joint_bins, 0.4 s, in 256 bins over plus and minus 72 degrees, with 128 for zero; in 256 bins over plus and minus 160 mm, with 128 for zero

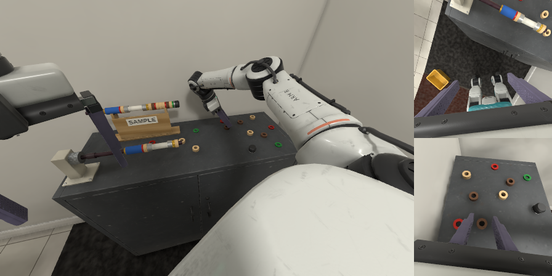R joints 100 40 -128 48 -89 96 131, 494 -564 43, -35 -46 -82, -80 61 0, 48. L joints 120 14 -87 93 -60 98 -98, 372 4 249, 0 0 -100, 0 -100 0, 128. Torso joints 381. Head -44 40. Camera 131 -59 455, 54 -53 -65, -70 -72 0

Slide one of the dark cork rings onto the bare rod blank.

122 129 134 127 124 127 129 95 128 128 128 128 128 128 128 255 129 128 128
